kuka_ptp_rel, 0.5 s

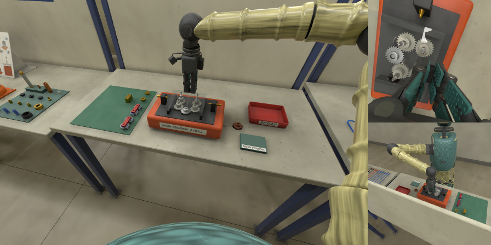R joints 120 37 67 102 112 82 -11, 735 -116 145, 0 0 -100, 93 -36 0, 11. Torso joints 497. Base. Head -7 44. Camera 131 -11 530, 71 -9 -70, -13 -99 0

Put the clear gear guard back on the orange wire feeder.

PTP_REL {A1 -0.57, A2 -0.03, A3 -0.43, A4 0.34, A5 -0.61, A6 -0.82, A7 0.26}
GRIP(0.0)
